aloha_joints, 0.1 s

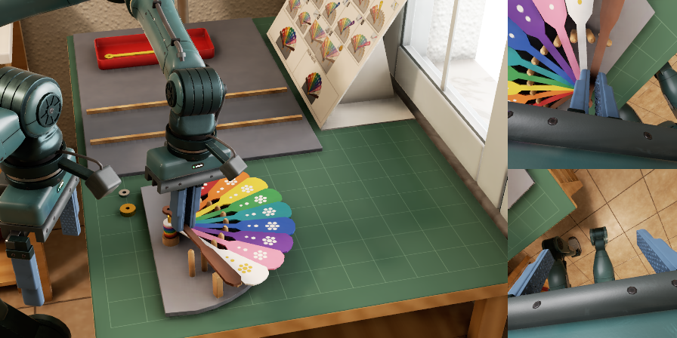R joints 107 45 -88 115 -72 98 -109, 385 -158 197, 0 0 -100, 0 -100 0, 110. L joints 105 23 -111 86 112 -75 10, 480 74 80, -10 -8 -99, -73 -67 13, 9. Torso joints 246. Base. Camera 715 -800 808, -12 81 -58, 99 15 0
[1.825, 0.401, -1.935, 1.509, 1.962, -1.314, 0.169, 0.08, 1.876, 0.782, -1.530, 2.003, -1.265, 1.708, -1.894, 1.00, 0.246, 0.000, 0.000, 0.000]

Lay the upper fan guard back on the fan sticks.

[1.811, 0.399, -1.939, 1.506, 1.951, -1.303, 0.168, 0.00, 1.876, 0.782, -1.530, 2.003, -1.265, 1.708, -1.894, 1.00, 0.246, 0.000, 0.000, 0.000]
